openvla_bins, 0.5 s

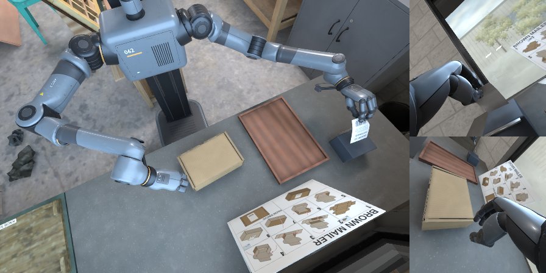R -110 170 735, 7 39 92, 99 9 -11, 27, tips 17 25 123, 26 69 124, 6 69 125, -15 69 121. L 616 -73 758, 34 91 23, -17 -18 97, 0, tips 17 -40 122, 24 -52 125, 6 -54 123, -13 -49 120. Base. Camera 1690, -7 -38 -92

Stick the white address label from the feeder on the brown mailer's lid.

128 128 128 128 128 128 73 128 128 128 128 128 128 128 128 128 128 128 128 69 133 116 113 132 116 0 128 128 128 128 128 128 128 128 128 128 128 128 128 128 128
